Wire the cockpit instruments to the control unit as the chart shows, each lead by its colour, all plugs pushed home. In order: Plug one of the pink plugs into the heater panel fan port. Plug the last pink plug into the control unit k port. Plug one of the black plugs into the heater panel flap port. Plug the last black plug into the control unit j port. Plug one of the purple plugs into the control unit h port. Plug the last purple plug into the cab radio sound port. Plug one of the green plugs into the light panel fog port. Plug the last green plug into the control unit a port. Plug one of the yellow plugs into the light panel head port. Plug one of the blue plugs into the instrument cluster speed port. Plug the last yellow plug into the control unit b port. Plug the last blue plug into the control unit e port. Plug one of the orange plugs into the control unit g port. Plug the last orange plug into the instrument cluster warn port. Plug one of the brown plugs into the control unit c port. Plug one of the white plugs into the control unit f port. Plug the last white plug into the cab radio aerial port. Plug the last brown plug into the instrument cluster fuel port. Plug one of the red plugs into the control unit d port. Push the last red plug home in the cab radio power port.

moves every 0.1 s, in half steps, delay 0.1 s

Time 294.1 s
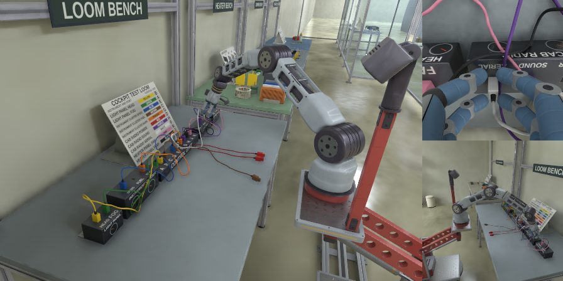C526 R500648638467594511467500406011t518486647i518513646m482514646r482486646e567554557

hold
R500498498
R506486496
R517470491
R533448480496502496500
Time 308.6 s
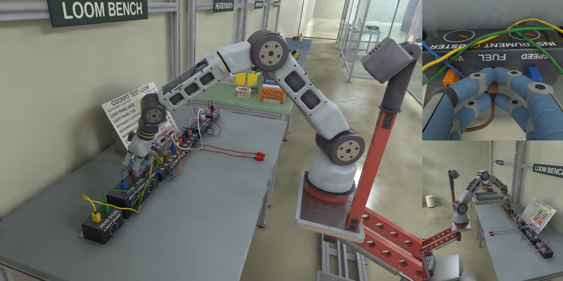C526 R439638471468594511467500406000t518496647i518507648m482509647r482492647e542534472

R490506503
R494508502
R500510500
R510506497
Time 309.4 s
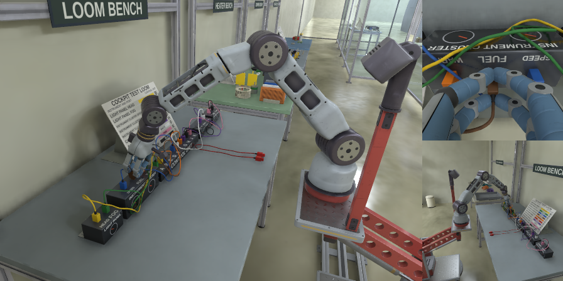C526 R440639471467594511467500406000t518496647i518507648m482509647r482492647e542533472

hold
hold
R502510500
R502516498
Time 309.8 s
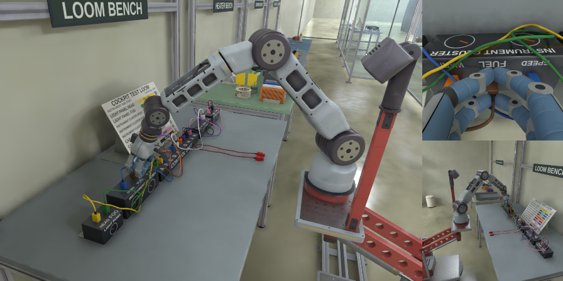C526 R442640470467594511467500406000t518496647i518507648m482509647r482492647e543532472

R504522498
R504526498
R504526500
R504522500
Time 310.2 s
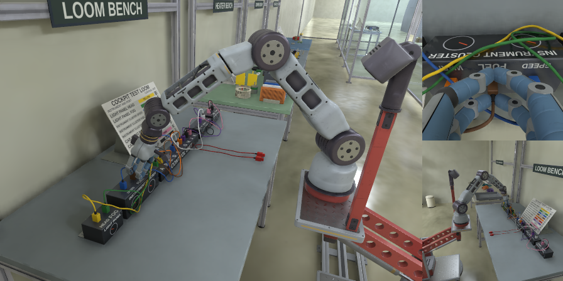C526 R442641470467594512467500406000t518496647i518507648m482509646r482491646e543533471

hold
R502522500
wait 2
R502510500
R500498500r500517492
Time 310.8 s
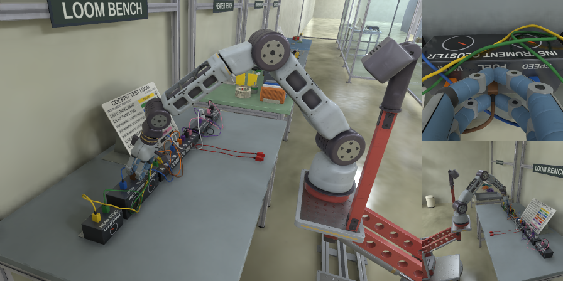C526 R442641470466593512467500406000t518496647i518507648m482509646r482491646e543533471

R500494500t500508496i500486493m500488495r500512495
R500494500t500498498i500498497m500498498r500502498
R500494500t500491499i500506499m500504500r500496500
R500494500t500491499i500507499m500505500r500495500
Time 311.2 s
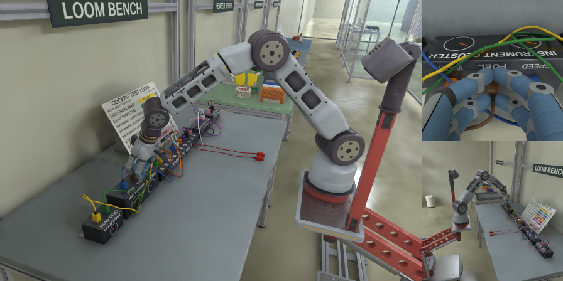C526 R442641470468594511467500406000t518494647i518507647m482509646r482490646e543533471

Rm500505500r500495500
Rm500503500
Rm500501500r500499500
hold
R502498498
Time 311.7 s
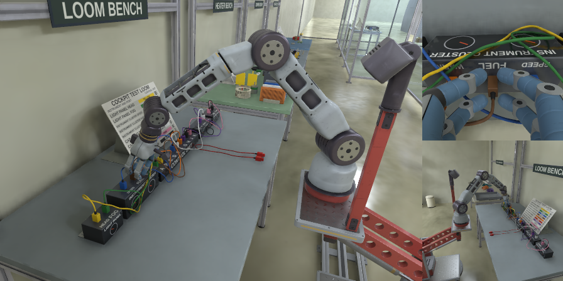C526 R442640470468594511467500406011t518486646i518514646m482514646r482486646e543533472

R508486497
R520468495
R542444499498498494500
R564430504497498488500t500497500i500503500m500502500r500497500
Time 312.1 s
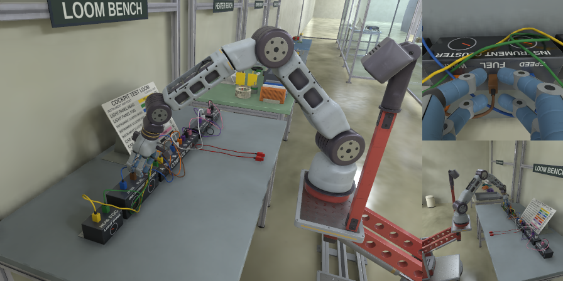C526 R445636469468594511467500406011t518486646i518514646m482514646r482486646e545530471

R581432519495498482500t500494500i500507500m500506500r500494500
R590446534494498476500t500491500i500510500m500509500r500491500
R593464548492498471500t500490500i500511500m500511500r500489500
R594478556492498471500t500491500i500510500m500510500r500490500
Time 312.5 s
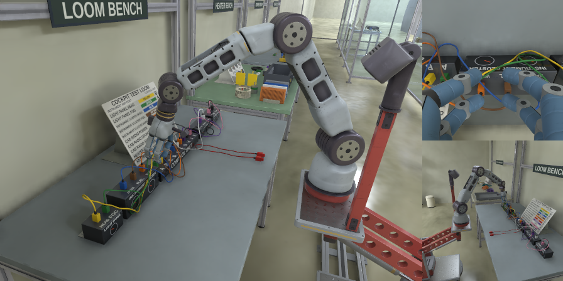C526 R462623474481598507469501405026t518479646i518521646m482521646r482479646e557521475

R594490562492498469500
R592498566492498467500
R590508568492498467500
R589512570490498467500
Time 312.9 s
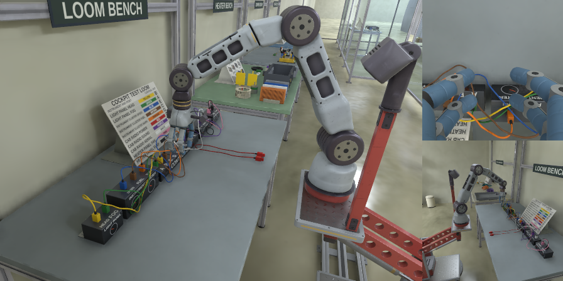C526 R482621487502600501471501404041t518471646i518529646m482529646r482471646e565516481

R588518570490496465500
R585524572492496463500
R585528572492498463500
R585530572492498465500
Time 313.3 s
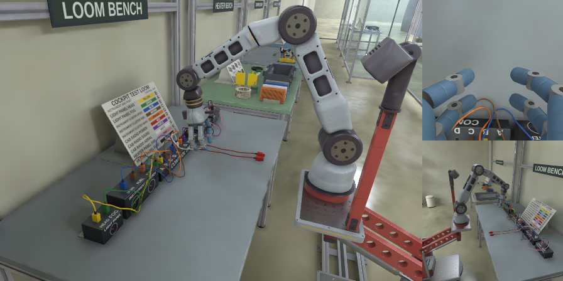C526 R500625501525597495473502404042t518471646i518529646m482529646r482471646e565516488

R583534572490498465500
R581534572492496465500
R581534574492496465500
R583532572492498467500
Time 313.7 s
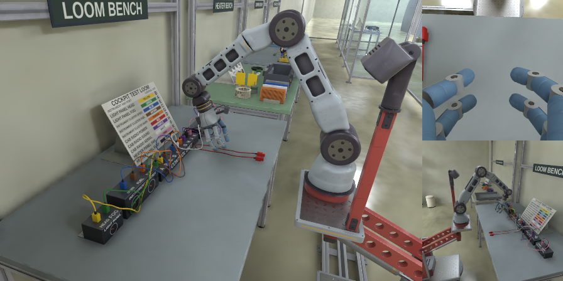C526 R518632515547588489475502403042t518471646i518529646m482529646r482471646e561519497

R583534572492498467500
R581534572492496469500
R579536571494496472500
R579538573494498472500
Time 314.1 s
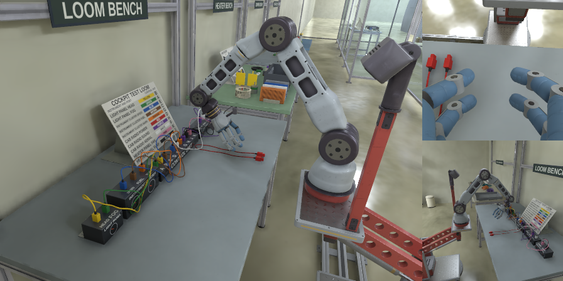C526 R536638530565574485477500403042t518471646i518529646m482529646r482471646e557525508

R577540573494498474500
R571542573494496476500
R560538564497496482500
R545534553499498488500
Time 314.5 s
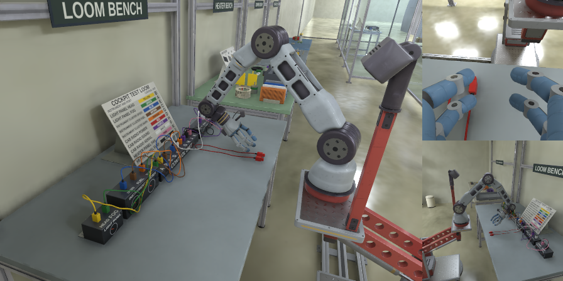C526 R552646545578561483479499402042t518471646i518529646m482529646r482471646e553533520

R532524538500498494500
R518516523
R507508511
R502502504500500500500
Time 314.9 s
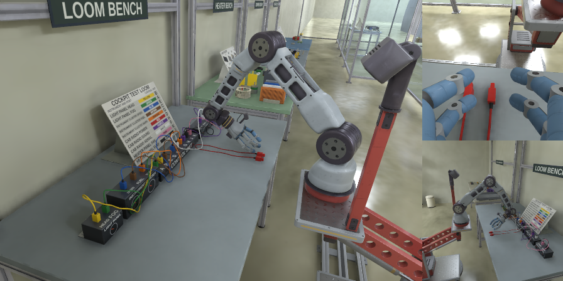C526 R558650552580557483479500402042t518471646i518529646m482529646r482471646e553538528

hold
hold
R498516500500504500500t500501500i500499500m500499500r500501500
R498534502500508500500t500504500i500495500m500495500r500505500
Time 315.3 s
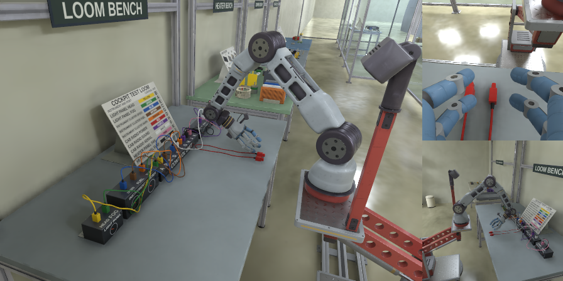C526 R558651552580557483479500402042t518471646i518529646m482529646r482471646e553539528

R500552504500510500500t500508500i500492500m500492500r500508500
R504556502500512500500t500510500i500490500m500489500r500510500
R506548500t500501500i500498500m500498500r500501500
R506532498t500504499i500493498m500493498r500507498
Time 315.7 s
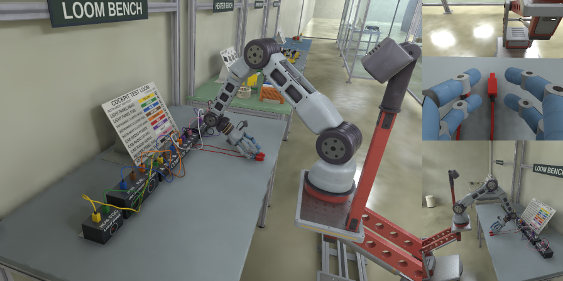C526 R559661552579557476472500404025t518480646i518521646m482520646r482479646e550545533

R506514498t500502500i500498500m500498500r500502500
R506506498t500504501i500496501m500496501r500504501
Rt500503501i500498501m500497501r500502501
Rt500504501i500496501m500496501r500503501
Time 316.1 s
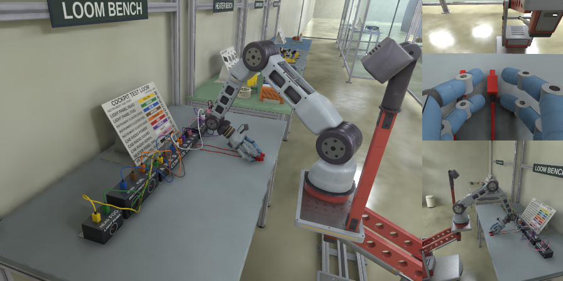C526 R560664552579557476471500404019t518483647i518518647m482517646r482482646e549548535

Rt500505500i500495500m500495500r500505500
Rt500506500i500495500m500495500r500505500
Rt500506500i500494500m500494500r500506500
Rt500506500i500495500m500494500r500505500
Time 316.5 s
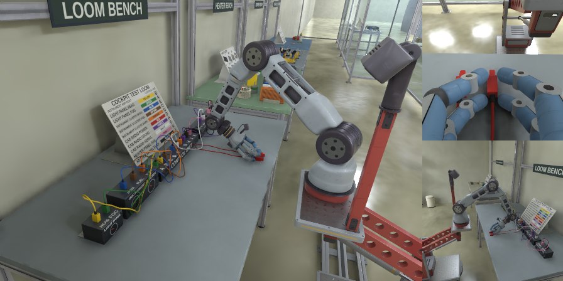C526 R560664552579557476471500404008t518489647i518513647m482514647r482486647e549547535

Rt500506500i500494500m500494500r500505500
Ri500494500m500493500r500506500
R502502500502500500500m500493499r500506500
R502502500t500503498i500495498m500494497r500505498
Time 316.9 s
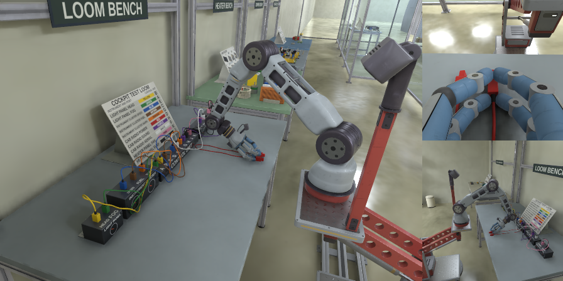C526 R560663552579557476471499404000t518494647i518508648m482511648r482491648e549547535

R500494500t500508496i500490495m500488494r500510495
R498484502t500512495i500484492m500482492r500516492
R496470502t500514494i500481491m500479491r500519491
R494464502i500482491m500480491
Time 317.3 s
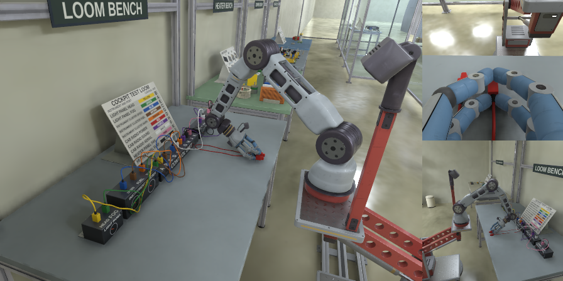C526 R559661552578557477471500404000t518496647i518507647m482509647r482492647e550546534

R494468502
R496478502
hold
hold
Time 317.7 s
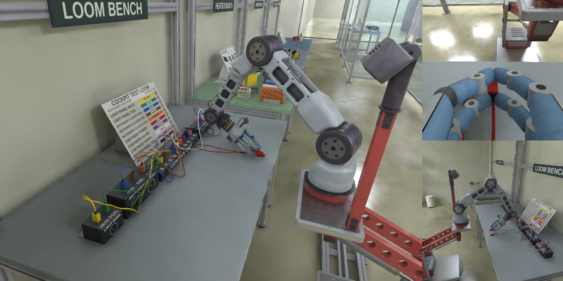C526 R558655552578558477471500404000t518496647i518507647m482509647r482492647e552543532

R500500500
hold
hold
R494490498500500502500
R488474495501500508500
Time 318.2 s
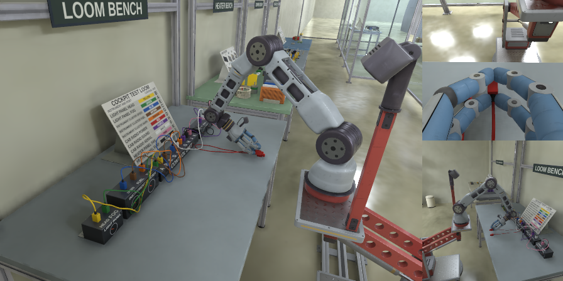C526 R558655552578557477471500404000t518496647i518507647m482509647r482492647e552542532

R469452490505500516500
R447436486508502525500
R425434481510502531500
R413442476510502535500
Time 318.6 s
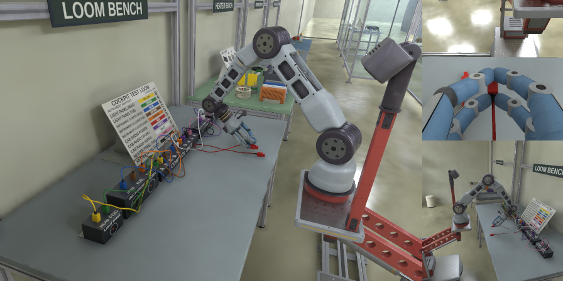C526 R550645550570568479471501404000t518496647i518507647m482509647r482492647e556534526

R406456474512502537500
R406466474512502537500
R408474474512502537500
R408478474511500539500
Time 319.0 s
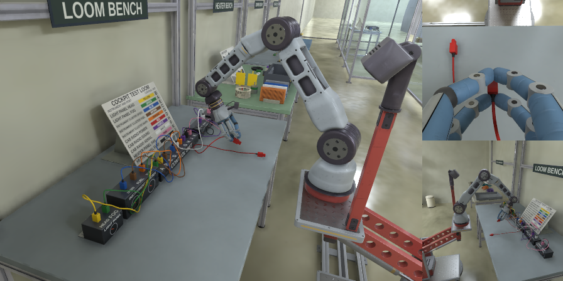C526 R530637545550585485470501405000t518496647i518507647m482509647r482492647e561525516

R407480476511500539500
R409484476511502539500
R409486478511502539500
R409488478511502539500
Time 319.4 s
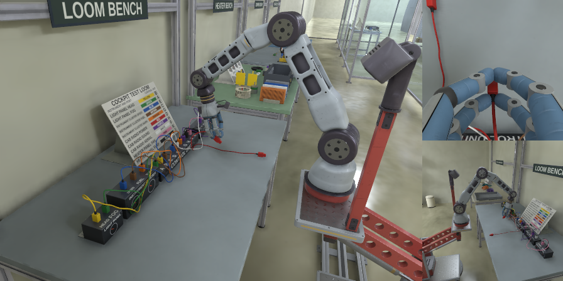C526 R510634540525597493469501405000t518496647i518507647m482509647r482492647e564521508

R405490480511502539500
R403492479511502539500
R399496483511500539500
R397502489511500539500
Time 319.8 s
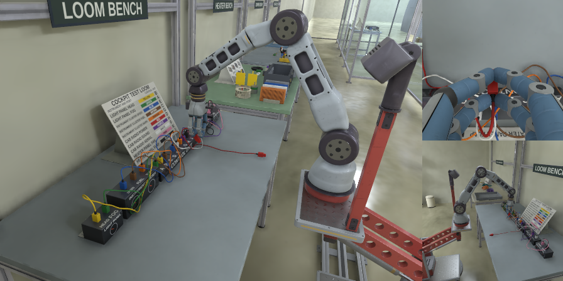C526 R489632536499600501468501405000t518496647i518507647m482509647r482492647e564519503

R398514495512502535500
R404524500510502531500
R420532505506500524500
R437532508505500516500
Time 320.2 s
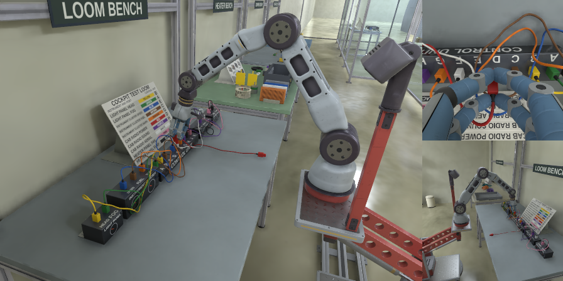C526 R468634536476597508467500406000t518496647i518507647m482509647r482492647e559522502

R459530507
R476522506
R490512505
hold
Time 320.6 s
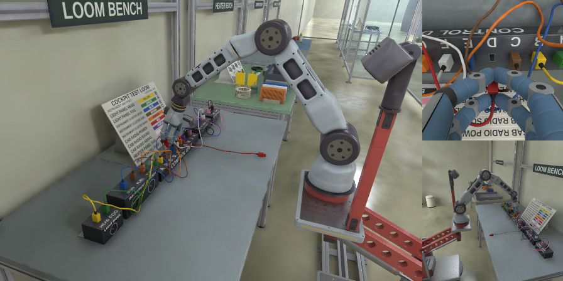C526 R460640537472595510467500406000t518496647i518507647m482509647r482492647e552527503

hold
R500502500
R502508500500500504500
R508524499501500510500
R514536497503500514500
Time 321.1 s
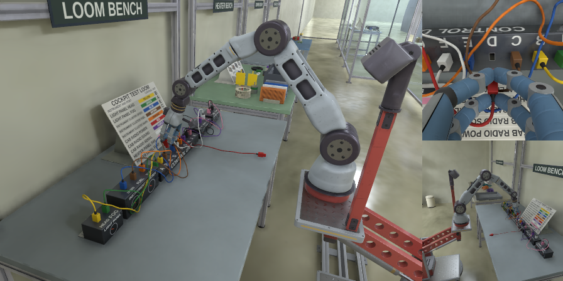C526 R460640537470595510467500406000t518496647i518507647m482509647r482492647e552528503

R514536495503500510500
R510528497
R504520498
R498512500
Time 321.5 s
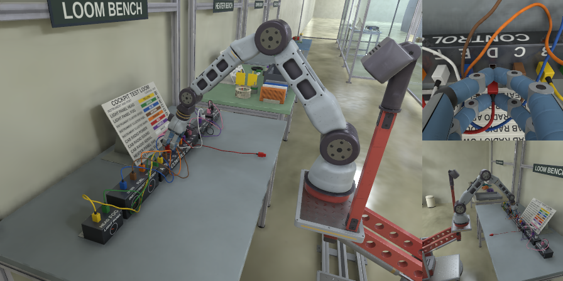C526 R462647537464593512467499406000t518496647i518507647m482509647r482492647e552527504

R492506501
R490506503
R488506505
R490506503
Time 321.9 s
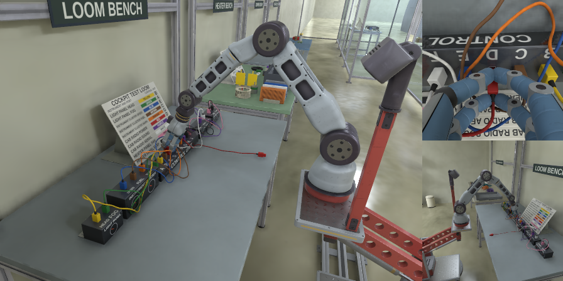C526 R461649537464593512467499406000t518496647i518507647m482509647r482492647e551529504

R494508502
R502508500
R512506497
R520502493
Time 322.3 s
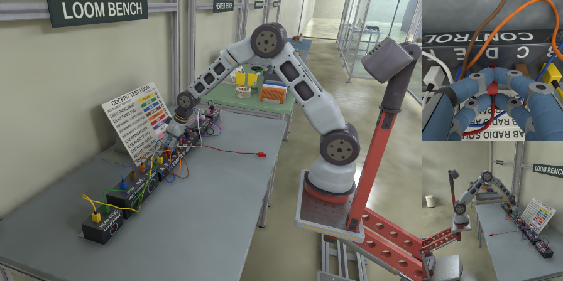C526 R460650537464593512467499405000t518496647i518507647m482509647r482492647e550530505

R523502491
R518504493
R512506497
hold
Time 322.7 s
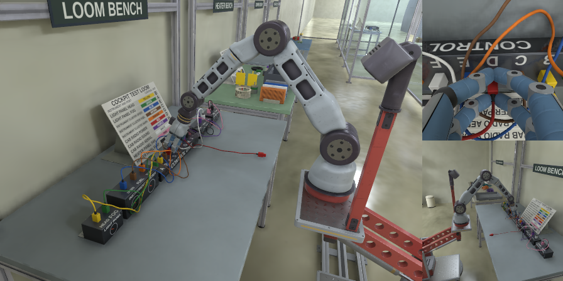C526 R464650536463592512467499405000t518496647i518507647m482509647r482492647e552528504

hold
hold
R502510500
R502516498
R504522498
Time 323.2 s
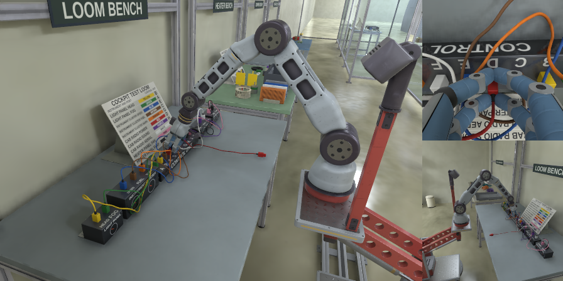C526 R464650536463592512467499405000t518496647i518507647m482509647r482492647e552528504

R504526498
R504526500
R504524500
hold
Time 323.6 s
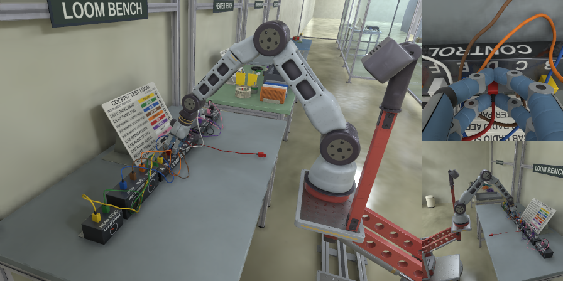C526 R464651536463592512467499405000t518496647i518507647m482509647r482492647e552528504

hold
R502510500
R500498500r500518492
R500494500t500507496i500487494m500486494r500512494
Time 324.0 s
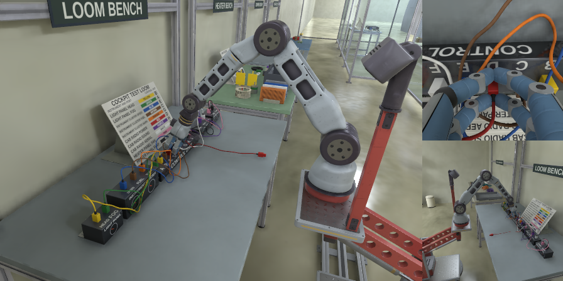C526 R464651536462592512467499405000t518496647i518507647m482509647r482492647e552528504

R500494500t500497498i500499497m500497497r500502497
Rt500491500i500506499m500504499r500495499
R500494500t500491500i500507500m500505499r500494500
R500496500m500505500r500494501
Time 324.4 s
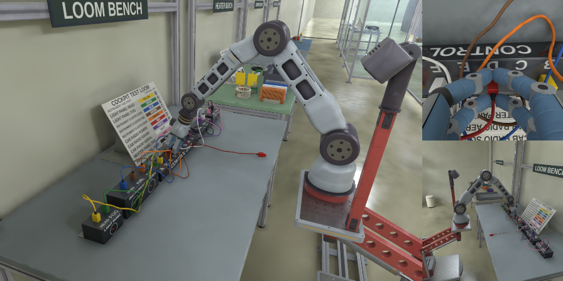C526 R464651536464593512467499406000t518492646i518508646m482510647r482491646e552528504

Rm500503500
Rm500501500r500496500
Ri500501500
R502498500
R508488499r500497501
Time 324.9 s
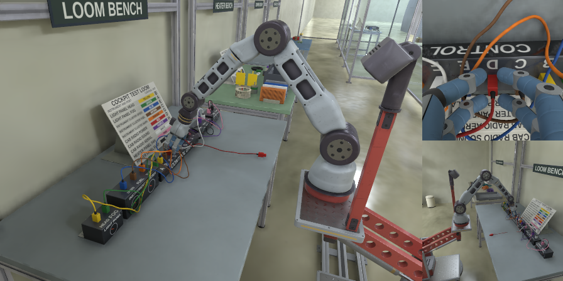C526 R464650536464593512467499406012t518486647i518514647m482514646r482486646e552528504

R518472495500500498500
R537448492497500492500
R555432492493500482500t500498500i500503500m500503500
R572430499492500473500t500494500i500506500m500506500r500496500
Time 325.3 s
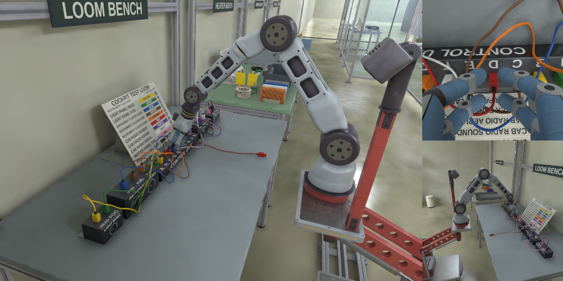C526 R470643535468594510467499406012t518486647i518514647m482514646r482484647e556524502

R582442505490498467500t500491500i500509500m500509500r500493500
R589460514488498463500t500490500i500511500m500511500r500490500
R591474518489498461500t500491500i500510500m500510500r500490500
R591488522489498461500
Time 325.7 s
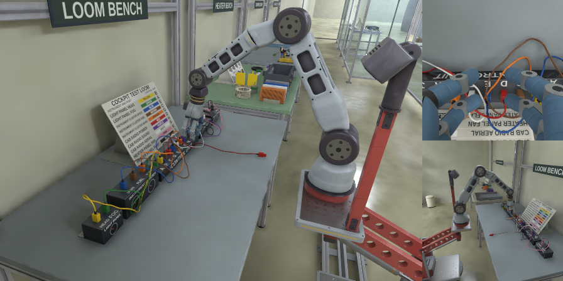C526 R488632536490599503468500405033t518475647i518524647m482524646r482476647e566518501

R588496526489500461500
R586506530489500461500r500499500
R584510530489498461500
R582516530487498461500
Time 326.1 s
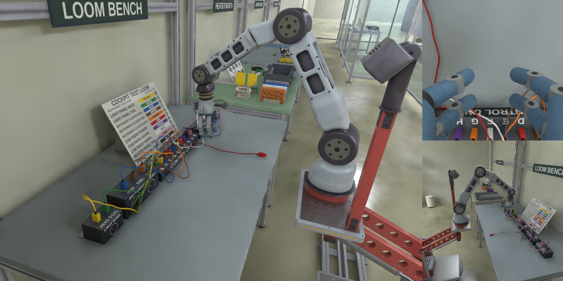C526 R507631541516599495469501405041t518471647i518529647m482529646r482471647e567518505

R580518529489500461500
R580520531488500463500
R580522531488498463500
R582524532489498461500
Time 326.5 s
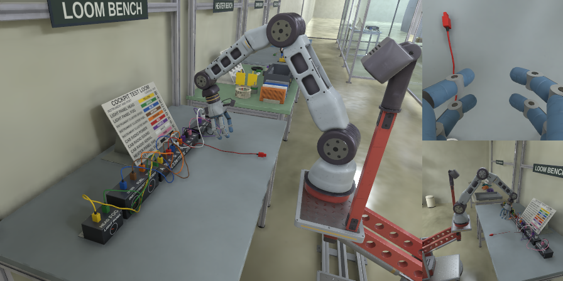C526 R524635547540591487469500405041t518471647i518529647m482529646r482471647e564522512

R584526532489498461500
R586528534488498463500
R588532538488498463500
R588536538490498465500
